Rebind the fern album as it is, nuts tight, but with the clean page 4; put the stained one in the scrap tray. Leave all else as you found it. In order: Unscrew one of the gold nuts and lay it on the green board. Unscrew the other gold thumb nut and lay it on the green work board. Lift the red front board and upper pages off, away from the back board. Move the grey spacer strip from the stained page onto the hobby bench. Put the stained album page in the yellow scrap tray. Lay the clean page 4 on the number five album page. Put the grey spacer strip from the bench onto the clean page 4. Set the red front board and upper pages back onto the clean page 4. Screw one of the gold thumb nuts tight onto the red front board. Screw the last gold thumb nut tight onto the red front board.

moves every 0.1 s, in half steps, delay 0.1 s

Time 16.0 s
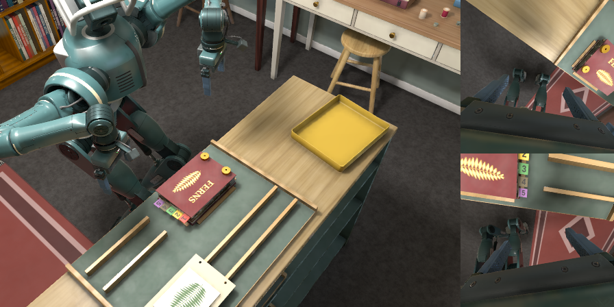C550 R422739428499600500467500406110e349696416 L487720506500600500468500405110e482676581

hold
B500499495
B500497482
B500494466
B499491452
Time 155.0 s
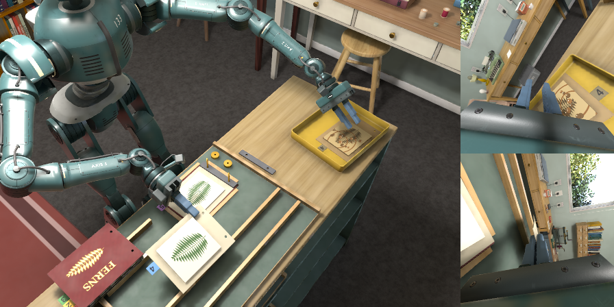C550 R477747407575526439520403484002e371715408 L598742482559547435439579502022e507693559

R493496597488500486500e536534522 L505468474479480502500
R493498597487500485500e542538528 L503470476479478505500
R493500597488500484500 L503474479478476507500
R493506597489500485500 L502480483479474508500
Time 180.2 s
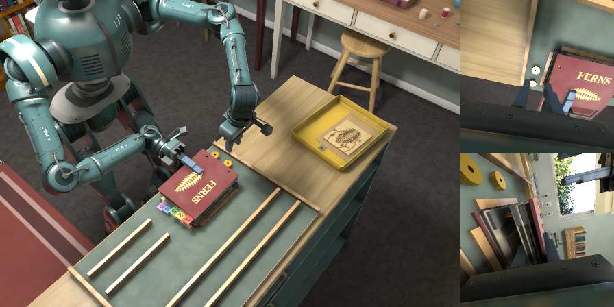C550 R478759444578512438509401493026e383738425 L501742459487599511436500423029e494679526

R500502500501502501496
R501504499503502503500
R503506497502500504500
hold
R501504499500500503509
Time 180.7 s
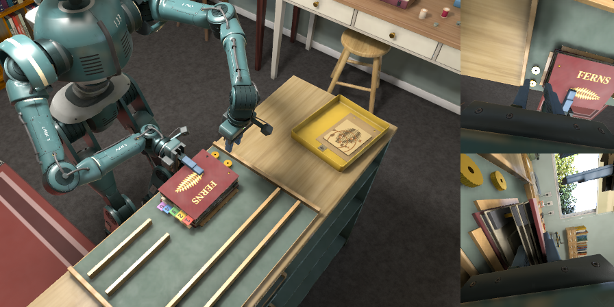C550 R478759444578513438510401491026e383738425 L501742459487599511436500423029e494679526

hold
hold
hold
hold
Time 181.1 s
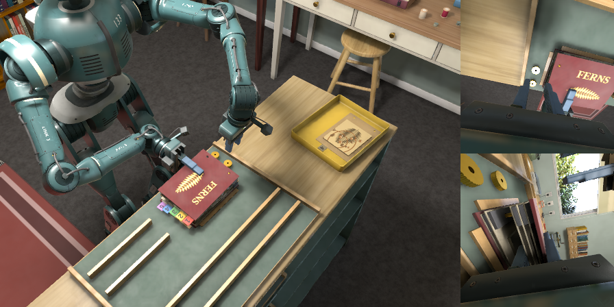C550 R478759444578514438510401491026e383738425 L501742459487599511436500423029e494679526

R501502499500500503490
R501500499500500503510
R501498499499500501505
R501498499499500501500
hold
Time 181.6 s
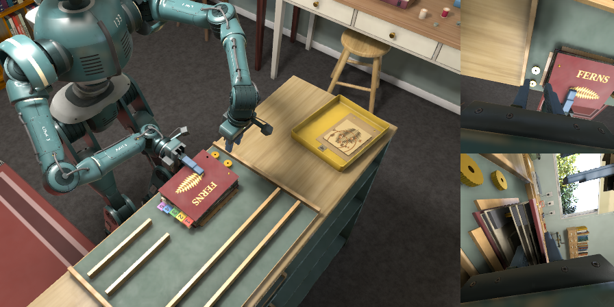C550 R478759443577515438511401491031e383738425 L501742459487599511436500423029e494679526

R497498500e504494496
R485500511
R470500524500500503500
R463500531502500504500
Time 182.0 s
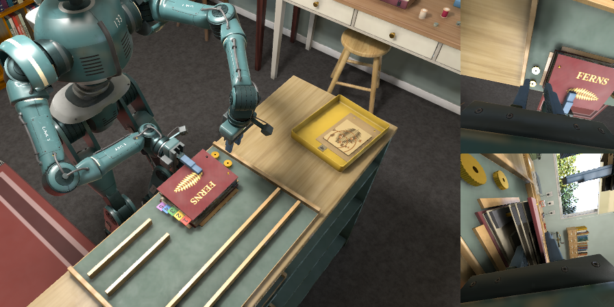C550 R474759446577515438512401491031e382738425 L501742459487599511436500423029e494680526

R466500528504500504500
R475502518512500514500
R488500510519500523506
R497498503521500527500e508484491
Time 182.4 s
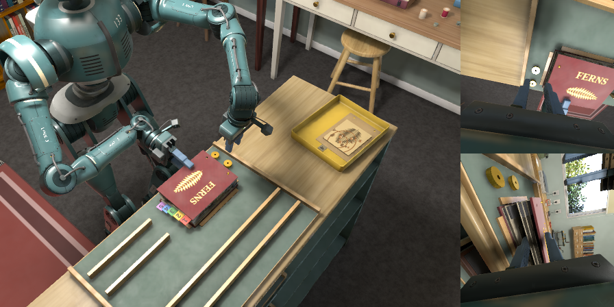C550 R469759450575528440522404482037e380739425 L501742459487599511436500423029e494679526

R504500498523500529506
R507502495521500527500
R507504495519500523506
R506506497516500521500
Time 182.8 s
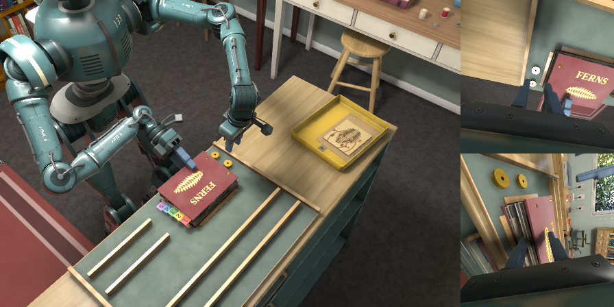C550 R470760450568550446539413469047e382736423 L501742459487599511436500423029e494679526

R501504499514500518505
R493502505509500511500
R486500512
R484490515
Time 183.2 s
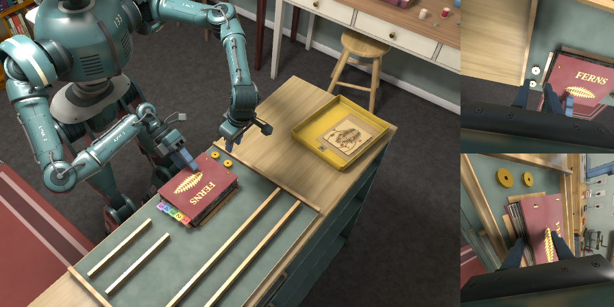C550 R469760450561562451548421462054e384735423 L501742459487599511436500423029e494679526

R484482515500502500500
R485480513
R486482512499502499500
R492488506
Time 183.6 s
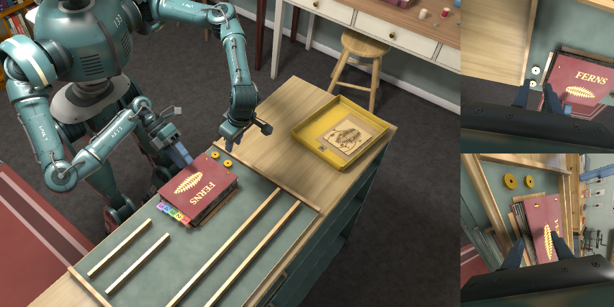C550 R465756454561561450548421461054e385735424 L501742459487599511436500423029e494679526

R497496503500502500500
hold
R500502500500500500489
hold
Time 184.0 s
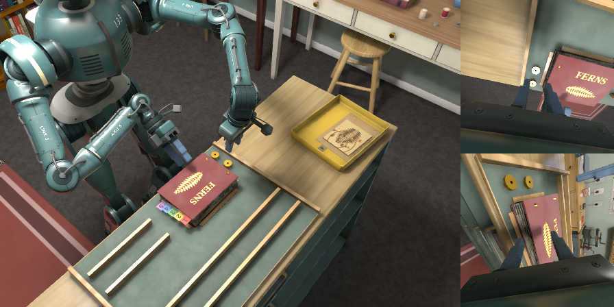C550 R465756454561561449547421461054e385735424 L501742459487599511436500423029e494679526

hold
hold
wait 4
L493504496501484499511
L487508491501464496500
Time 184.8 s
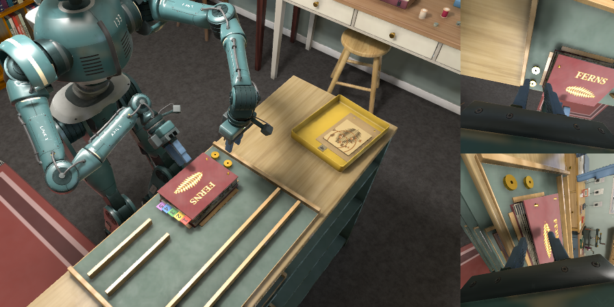C550 R465756454561561450547421461043e385735424 L501742459487599511436500423029e494679526

L477512484501436493500e499494499
L469514477501414490500e496488499
L466516475501404487500e493484496
L466516475501402487500e491486492
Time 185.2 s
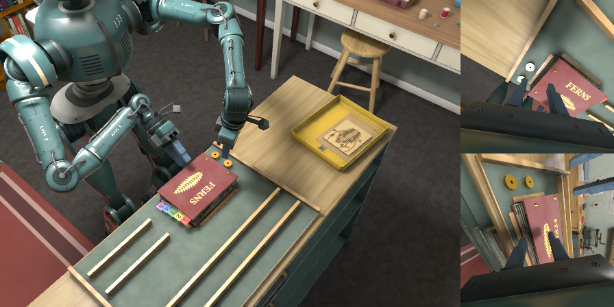C550 R465756454561561449547421461043e385735424 L496745455489599505486504401040e493677525

L466516475501400487500e487486488
R500500500 L468518476501402487500e482486481
L472520480501412490500e482492478
L478524485500430492500e484496479
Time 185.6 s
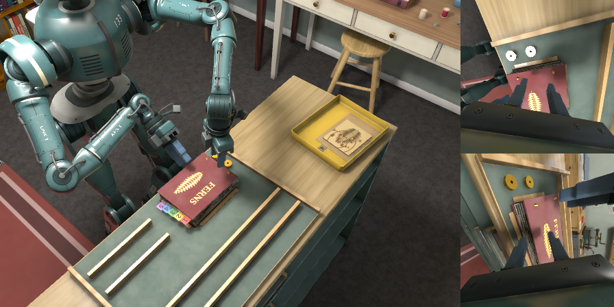C550 R465756454561561449547421461043e385735424 L488749449497600501557502418040e490675521

L485534492500456494500
L493538496500482497500
L499526499500496500500
hold
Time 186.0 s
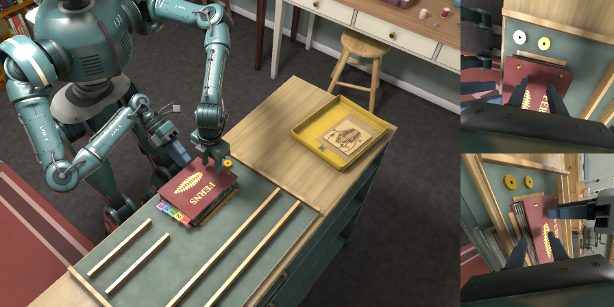C550 R465756454561561449547421461043e385735424 L486756448500600501577500436040e488677518

hold
L500500500
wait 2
L500504500
L500508500
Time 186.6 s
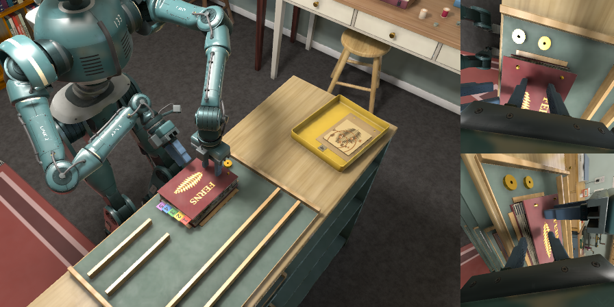C550 R465756454561561449547421461043e385735424 L486756448500600500577500436040e488678518

L500510500
L500510500
hold
L501502501500498500500
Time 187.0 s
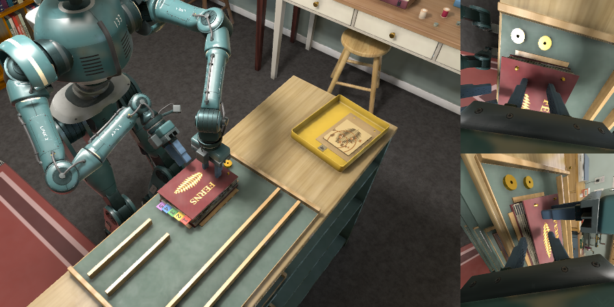C550 R465756454561561449547421461043e385735424 L486758448500600500577500436040e488679518

hold
L503502500500496500500
L503502500500494500500
hold
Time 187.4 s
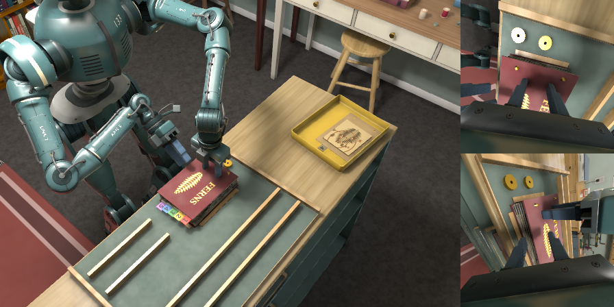C550 R465756454561561449547421461043e385735424 L486758448500600500578500438040e488679518

L503502500501498501500
L503500500
L500482500
L499466504500500500497
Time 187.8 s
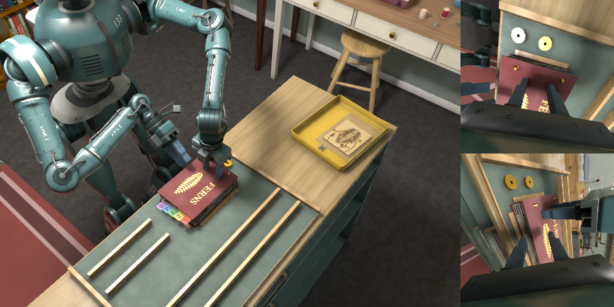C550 R465756454561561450547421461043e385735424 L486757448500600501579501439040e488678518

L501474523
L503488547500502500500
L506496573500504500500e534466561
L505500592500504500500e536462573
